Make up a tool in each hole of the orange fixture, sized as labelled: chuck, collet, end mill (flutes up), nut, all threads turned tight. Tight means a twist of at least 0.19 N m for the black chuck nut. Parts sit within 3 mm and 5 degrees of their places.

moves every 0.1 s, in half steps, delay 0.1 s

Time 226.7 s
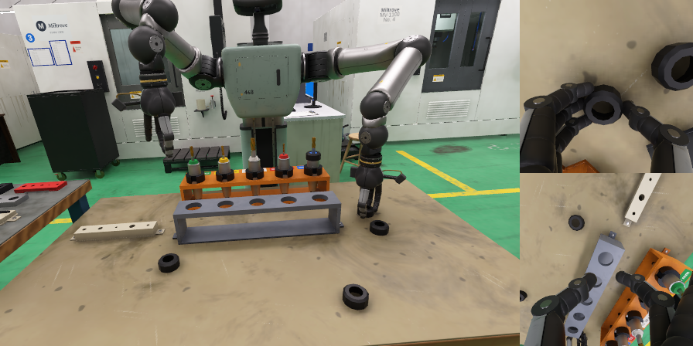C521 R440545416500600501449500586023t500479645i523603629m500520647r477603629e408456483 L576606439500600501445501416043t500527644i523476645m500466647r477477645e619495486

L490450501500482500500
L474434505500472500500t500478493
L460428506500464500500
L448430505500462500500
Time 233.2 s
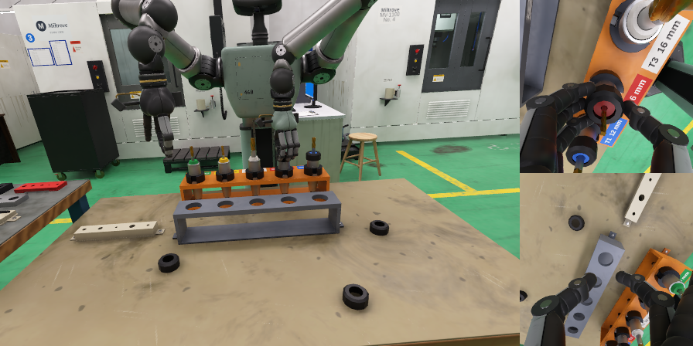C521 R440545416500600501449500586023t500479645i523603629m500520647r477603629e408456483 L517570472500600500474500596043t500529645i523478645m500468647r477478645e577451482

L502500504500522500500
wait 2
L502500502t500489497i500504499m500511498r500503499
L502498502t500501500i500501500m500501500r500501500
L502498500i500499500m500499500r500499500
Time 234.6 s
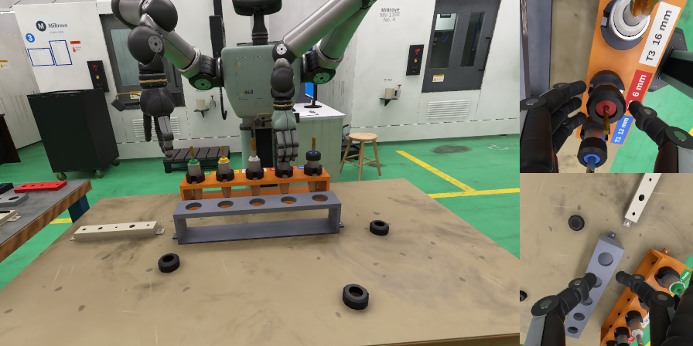C521 R440545416500600501449500586023t500479645i523603629m500520647r477603629e408456483 L517569472500600500469500595061t500539645i523465646m500460647r477465647e577451482

L502500504502386500500m500502500e507516489
L502498502502386500500i500499500m500502500
L502498502500386500500
L500500502500386500500
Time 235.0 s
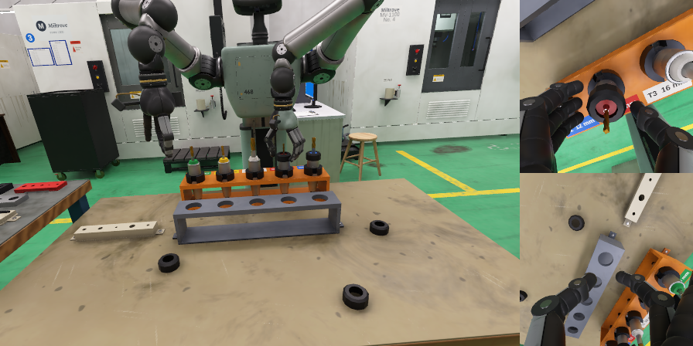C521 R440545416500600501449500586023t500479645i523603629m500520647r477603629e408456483 L517569472500600500408500538060t500540645i523463647m500462647r477463647e579454480

L502500502500386500500e505516493
L502498502500386500500
L500498502500386500500
L500500504502386500500e505518489
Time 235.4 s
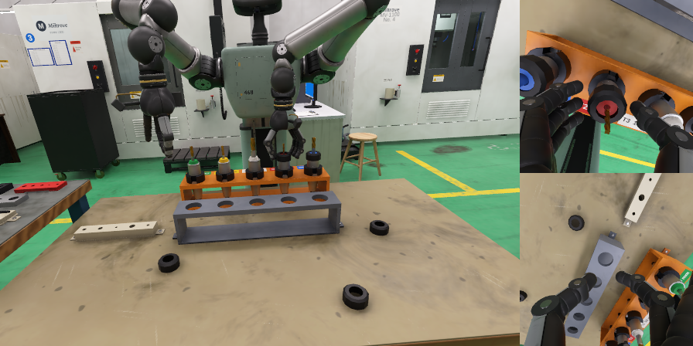C521 R440545416500600501449500586023t500479645i523603629m500520647r477603629e408456483 L517569472500600500411500455060t500540645i523463647m500462646r477463647e582458479

L500500502502386500500
L502500502500386500500
L502500502500386500500e505516493
L502498502502386500500
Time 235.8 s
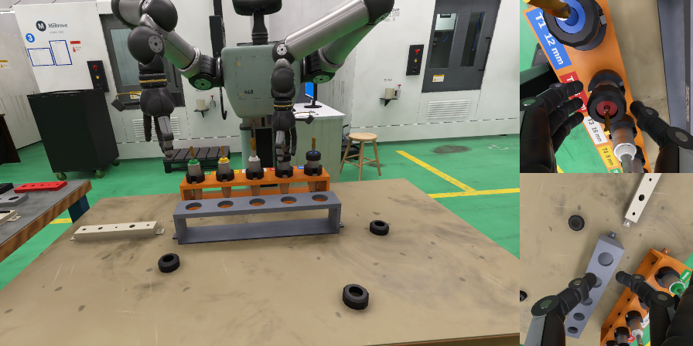C521 R440545416500600501449500586023t500479645i523603629m500520647r477603629e408456483 L517569472500600500477500403060t500540645i523463647m500462646r477463647e584462477

L500498502502386500500
L500498502500386500500e503516494
L500500502500386498500
L500498502500386500500
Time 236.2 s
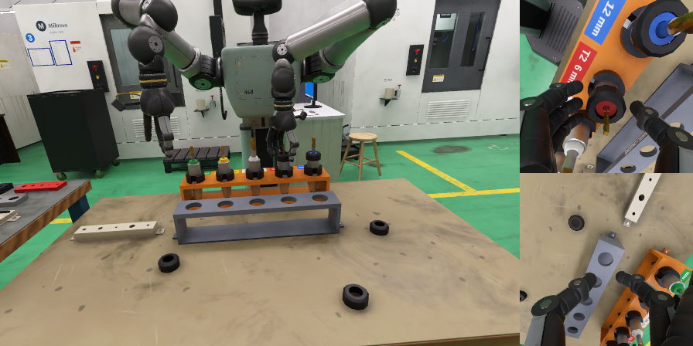C521 R440545416500600501449500586023t500479645i523603629m500520647r477603629e408456483 L517569472500600500559500419060t500540645i523463647m500462646r477463647e585465475

L500498502500386500500e506514495
L502500504502386500500
L502500502502386500500
L502498502500386500500e504512496
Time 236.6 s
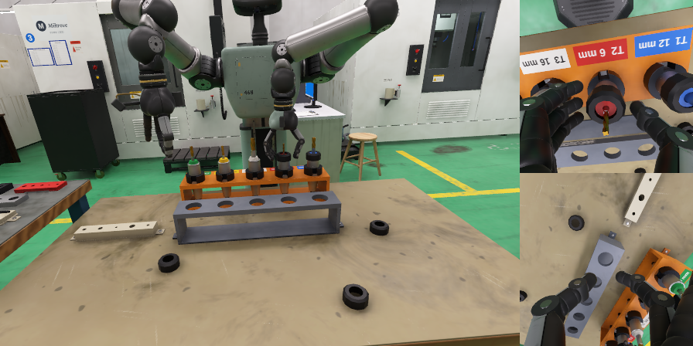C521 R440545416500600501449500586023t500479645i523603629m500520647r477603629e408456483 L517569472500600500600500493060t500540645i523463647m500462646r477463647e586469474

L502498502500386500500
L500500502500386500500
L500500502500394500500e498502498
L500498502500434500500
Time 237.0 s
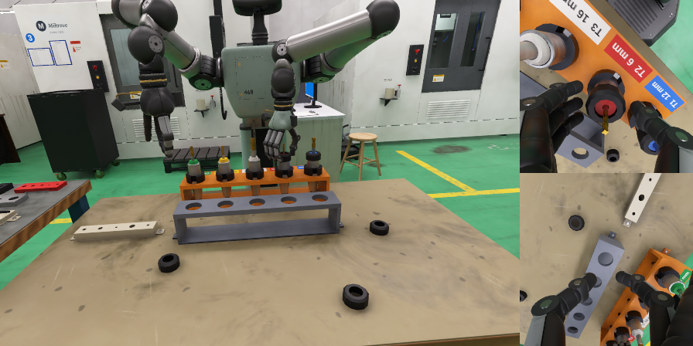C521 R440545416500600501449500586023t500479645i523603629m500520647r477603629e408456483 L517569472500600500570500571060t500540645i523463647m500462646r477463647e587472473

hold
L500500504500496500500
L502500502500500500500
L502498502t500498500i500502500m500502500r500502500
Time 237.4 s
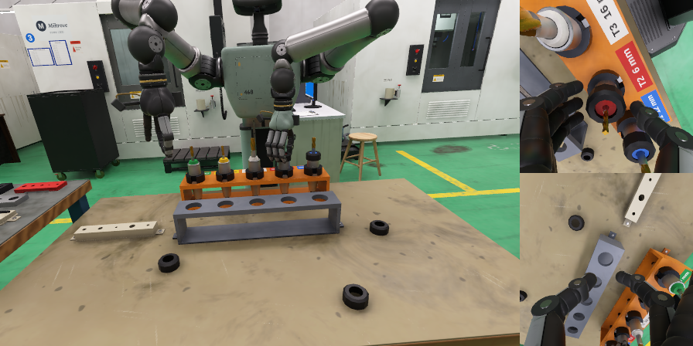C521 R440545416500600501449500586023t500479645i523603629m500520647r477603629e408456483 L517569472500600500555500584060t500540645i523463647m500462646r477463647e586471473

Lt500495500i500505500m500505500r500505500
hold
Lt500495500i500505500m500505500r500505500
L500500502500502500500t500495500i500505500m500505500r500505500
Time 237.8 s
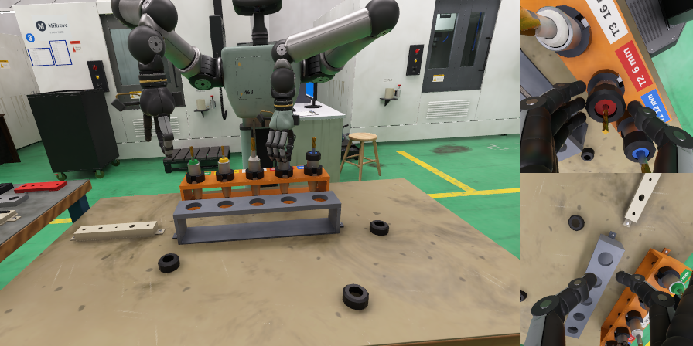C521 R440545416500600501449500586023t500479645i523603629m500520647r477603629e408456483 L517569472500600500555500583052t500536645i523467647m500466647r477467647e587471473

Lt500495500m500505500
L502498502500502500500t500499500i500501500m500501500r500501500
L502498504500506500500t500496499i500502499m500502499r500502499
L500498504500516500500t500489498i500505499m500506499r500505499
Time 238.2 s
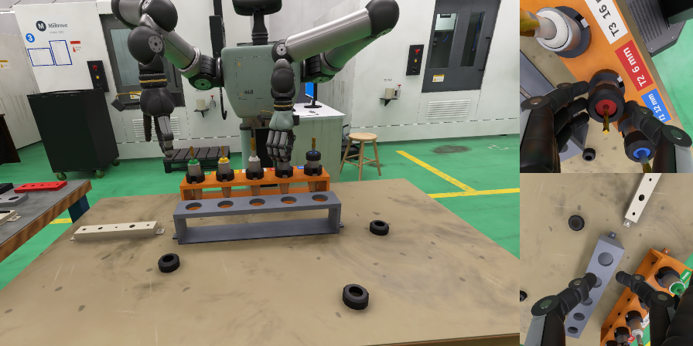C521 R440545416500600501449500586023t500479645i523603629m500520647r477603629e408456483 L517569472500600500557500582047t500533645i523471647m500468647r477471647e587471473

L500500502500554500500t500484496i500507498m500509498r500507498e496490502
L500498502498594500500t500487497
L500498500498610500500t500488497i500505499m500511498r500505499
L498498500500616500500t500490498i500503500m500509499r500502500e496486504
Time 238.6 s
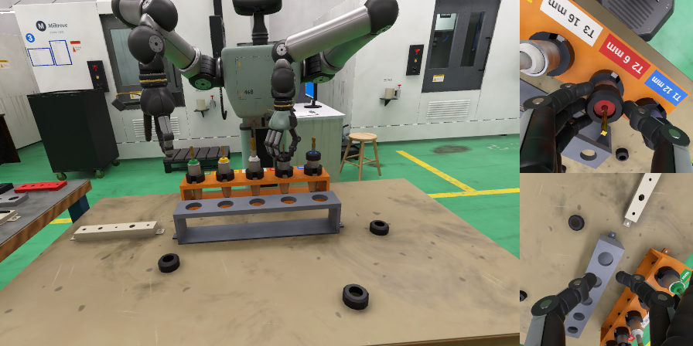C521 R440545416500600501449500586023t500479645i523603629m500520647r477603629e408456483 L517569472500600500584500555043t500529644i523476645m500468646r477476645e586469474

L498498502500614500500t500492498i500501500m500508499r500501500
L498498502500614500500t500494499i500500501m500507499r500499501e494484505
L498498504500616500500t500495499i500499501m500506499
L498498504500614502500t500496500r500498501e495486507
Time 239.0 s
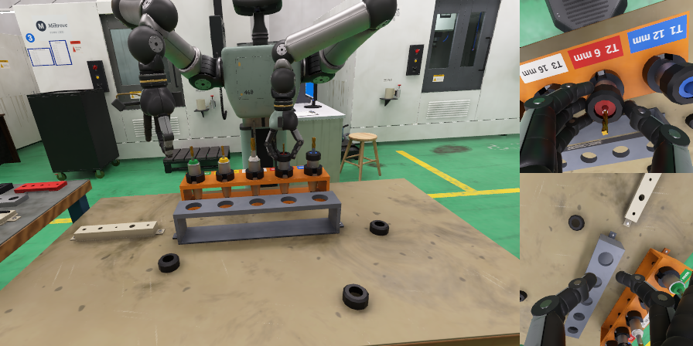C521 R440545416500600501449500586023t500479645i523603629m500520647r477603629e408456483 L517569471500600500592500461044t500530645i523476646m500468647r477476646e585466475

L500500504500616502500t500497499i500499500m500505499
L500500504498614500500i500499500
L500498504498616500500t500497499m500504500e490484505
L498498504500616500500
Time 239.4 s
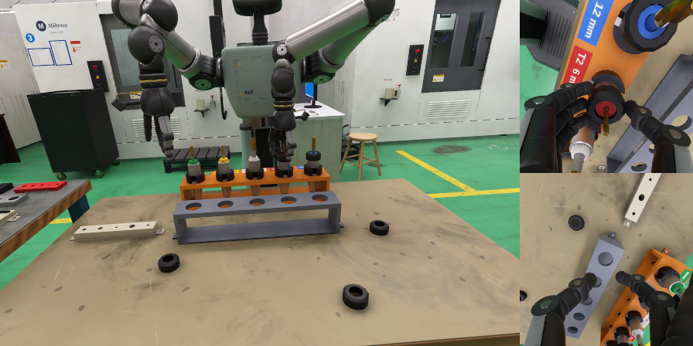C521 R440545416500600501449500586023t500479645i523603629m500520647r477603629e408456483 L517569472500600500529500404045t500531645i523475646m500469646r477475646e584463476

L500500504500616500500t500494499m500504500e491484507
L500500504500614500500m500504499r500501500
L500498504498614500500t500493499i500501500
L500498504498614500500m500504499e491484507
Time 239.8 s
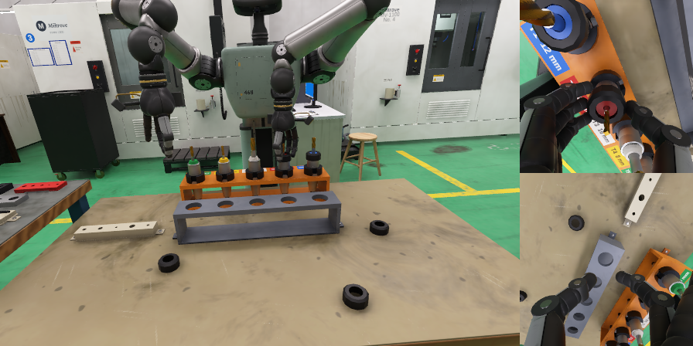C521 R440545416500600501449500586023t500479645i523603629m500520647r477603629e408456483 L517569472500600500446501416045t500532645i523475646m500470647r477475646e582459478

L502498504500616500500t500494499
L502498504500614500500e491484507
L502500504500616500500t500495499i500499500r500499500
L502500504498616500500
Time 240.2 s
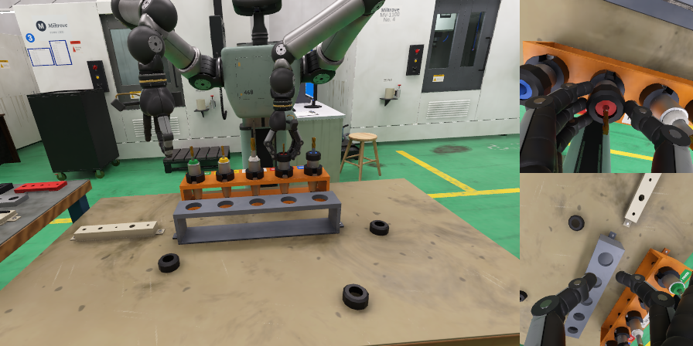C521 R440545416500600501449500586023t500479645i523603629m500520647r477603629e408456483 L517569472500600500403501476045t500531645i523475646m500469647r477476646e580456480

L502498502498616502500t500496499e491484511
L502498502500614500500
L502498502500616500500
L500498502500616500500t500495499
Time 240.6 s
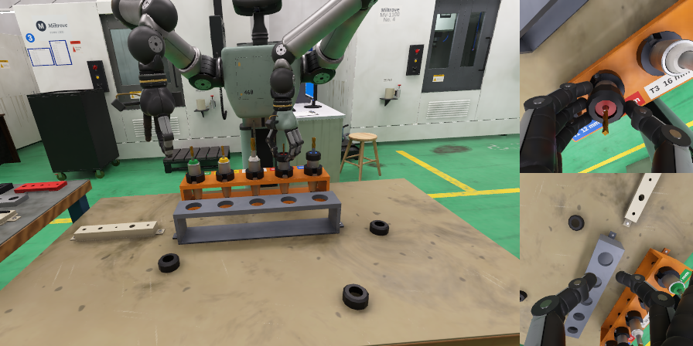C521 R440545416500600501449500586023t500479645i523603629m500520647r477603629e408456483 L517569472501600500427500568045t500531645i523474646m500469647r477475646e577452482

L500498502498614500500e487484509
L500498502498606502500t500494499i500501500r500501500
L502498502500566500500
L502498502500524500500m500505499
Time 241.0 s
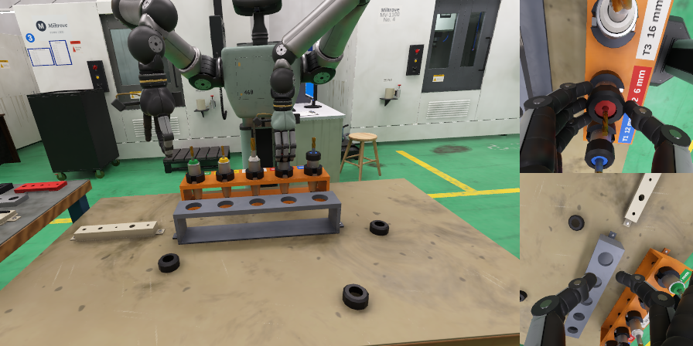C521 R440545416500600501449500586023t500479645i523603629m500520647r477603629e408456483 L517570472500600500498500600045t500531645i523475646m500469647r477475646e575449484

L500498500t500495499
Lt500496499i500499500r500499500
Lt500497500m500504500
Lt500499500i500499500m500501500r500499500
L500498502500498500500t500499500m500499500
L500498502500494500500t500500499
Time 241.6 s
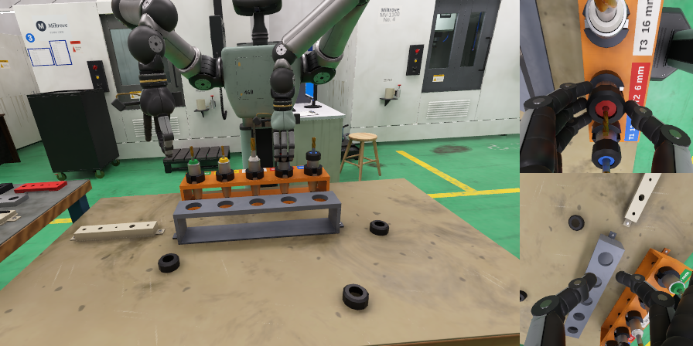C521 R440545416500600501449500586023t500479645i523603629m500520647r477603629e408456483 L517569472500600500502500600046t500532645i523474646m500468647r477475646e575449484

L502500502500482500500t500501500i500499500m500499500r500499500
L502500502500444500500i500498500m500499500r500498500e504506496
L502498502500406500500t500503500i500497500m500496500r500497500
L500498502500390500500t500507500i500491500m500493500r500491500
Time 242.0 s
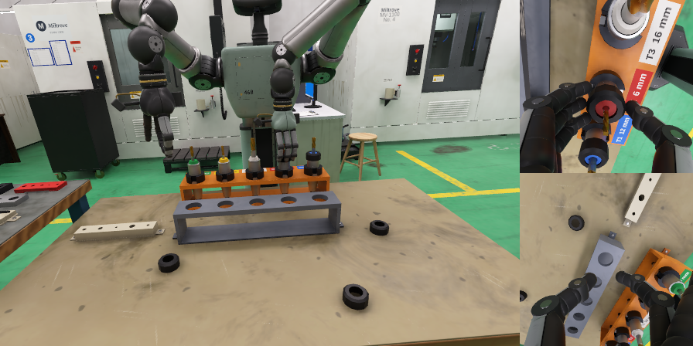C521 R440545416500600501449500586023t500479645i523603629m500520647r477603629e408456483 L517569472500600500472500596049t500533645i523473646m500467647r477473646e575449483

L502500502500384500500t500508500i500490500r500490500e511518489
L502500502500384500500t500505500m500497500
L502500504500386500500t500501500
L502498504500384500500m500501500r500498500e511518489
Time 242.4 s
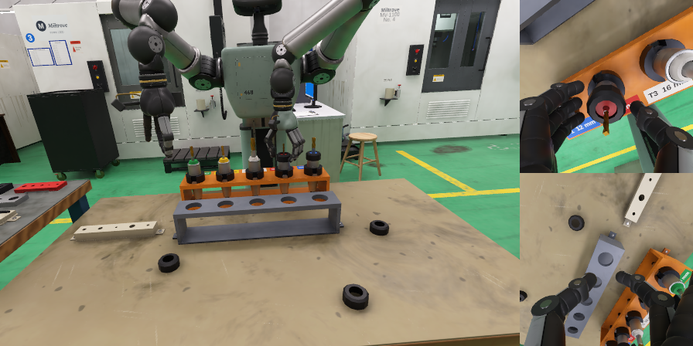C521 R440545416500600501449500586023t500479645i523603629m500520647r477603629e408456483 L517570472501600500409501541061t500540645i523464646m500461647r477464646e578453481

L502498504502384500500
L500500502502386500500e509516491
L500500502500386500500
L500498502500386500500
